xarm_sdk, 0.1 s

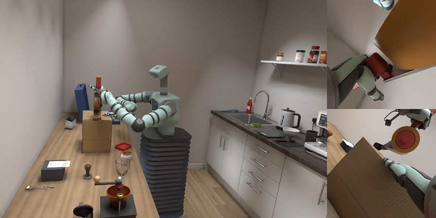R 432 -1 203, 44 13 -89, 86 24 46, 26, tips 47 87 62, 23 121 81, 4 129 85. L 593 47 476, 84 -52 15, 54 79 -31, 8, tips -15 -6 99, 15 -26 67, 4 -27 66. Base. Camera 635 1809 733, -31 -92 -21, -95 30 9
right.set_servo_cartesian([432.1, -1.3, 202.8, 152.7, -0.3, 105.7])
right.set_gripper_position(272)
right.move_thumb(46.5, 86.7, 62.5)
right.move_index(22.5, 121.0, 80.8)
right.move_middle(3.6, 129.2, 85.1)
left.set_servo_cartesian([592.7, 47.4, 476.2, -64.1, 70.0, -97.0])
left.set_gripper_position(81)
left.move_thumb(-14.7, -6.4, 99.3)
left.move_index(15.5, -26.3, 66.6)
left.move_middle(4.3, -26.9, 66.5)
base.move(0.0, 0.0, 0.0)

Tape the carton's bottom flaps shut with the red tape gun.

right.set_servo_cartesian([432.3, -1.4, 195.0, 155.1, -0.2, 105.5])
right.set_gripper_position(110)
right.move_thumb(45.5, 86.8, 62.8)
right.move_index(22.5, 111.0, 89.7)
right.move_middle(2.8, 116.7, 96.7)
left.set_servo_cartesian([595.1, 89.5, 492.2, -60.9, 61.8, -93.7])
left.set_gripper_position(80)
left.move_thumb(-15.4, -6.3, 98.9)
left.move_index(16.2, -27.8, 62.9)
left.move_middle(4.4, -27.4, 59.4)
